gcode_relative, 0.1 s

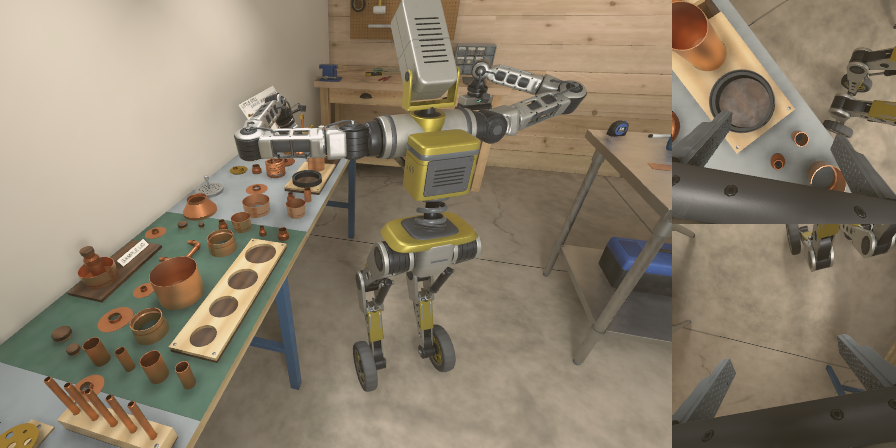R 261 -307 278, 0 0 -100, 0 100 0, 110. L 406 326 206, 9 -41 -91, -98 -21 0, 106. Base. Camera -861 492 720, 80 -19 -57, -24 -97 -2

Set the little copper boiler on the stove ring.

T1 G91 G1 X-0.3 Y-0.5 Z0.4
T2 G91 G1 X1.2 Y-0.4 Z0.4
M100 (base) -4.1 0.0 0.2
